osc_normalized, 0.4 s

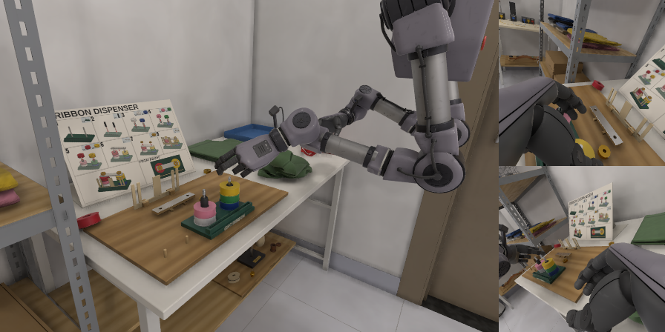R 271 -42 175, -30 81 -50, 94 34 0, 29, tips 15 25 125, 22 69 126, 5 69 125, -13 70 122, -33 70 109. L 397 338 154, 72 -11 -68, -15 -99 -1, 67, tips 15 -6 124, 24 -87 126, 5 -88 126, -11 -40 66, -27 -37 59. Base. Camera -67 932 437, 52 -77 -35, -82 -57 3

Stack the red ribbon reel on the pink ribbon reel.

[0.000, 0.000, 0.000, 0.000, 0.000, 0.000, 0.39, 0.000, 0.000, 0.000, 0.000, 0.000, 0.000, 0.000, 0.000, 0.000, 0.000, 0.000, 0.000, 0.000, 0.000, 0.000, 0.003, 0.002, 0.003, 0.000, 0.000, 0.000, -0.41, 0.000, 0.000, 0.000, 0.000, 0.000, 0.000, 0.000, 0.000, 0.000, 0.000, 0.000, 0.000, 0.000, 0.000, 0.000, 0.099, 0.285, 0.000]
